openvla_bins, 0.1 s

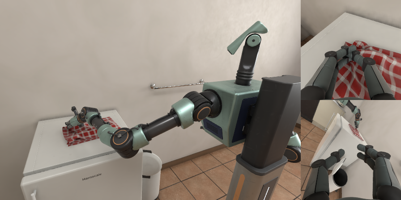R 329 152 1041, -99 12 -9, -15 -91 39, 30, tips 0 -24 145, 12 23 147, -12 23 146. L -491 155 992, -73 35 59, 55 -21 81, 0, tips 0 -8 139, 12 5 143, -12 6 143. Camera 1419, 4 -93 -35

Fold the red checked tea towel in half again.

128 128 128 128 128 128 62 128 128 128 128 128 128 128 128 128 126 124 130 128 128 128 0 128 128 128 128 128 128 128 128 128
